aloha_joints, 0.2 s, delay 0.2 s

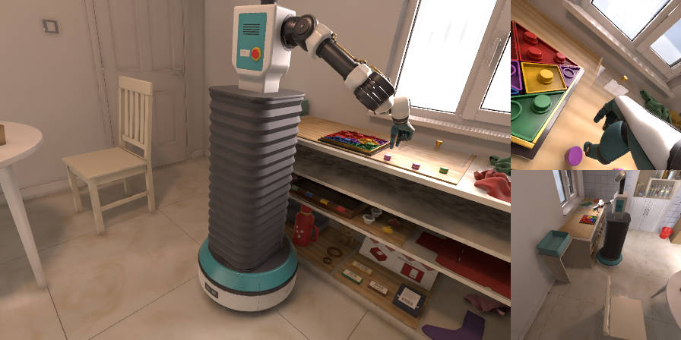R joints -19 60 103 37 -42 32, 400 -499 876, 2 0 -100, 98 -18 2, 25, tips 15 19 124, 15 74 125, 7 44 74, -10 41 66, -21 39 60. Torso joints 409. Base. Camera -940 -750 1215, 72 57 -40, 65 -76 7
[-0.339, 1.049, 1.796, 0.646, -0.740, 0.567, 0.26, 0.015, 0.019, 0.124, 0.015, 0.074, 0.125, 0.007, 0.044, 0.074, -0.010, 0.041, 0.066, -0.021, 0.039, 0.060, 0.409, 0.000, 0.000, 0.000]

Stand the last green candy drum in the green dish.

[-0.218, 1.120, 1.458, 0.943, -0.649, 0.309, 0.26, 0.015, 0.020, 0.124, 0.015, 0.074, 0.125, 0.007, 0.044, 0.073, -0.010, 0.041, 0.066, -0.021, 0.039, 0.060, 0.409, 0.000, 0.000, 0.000]
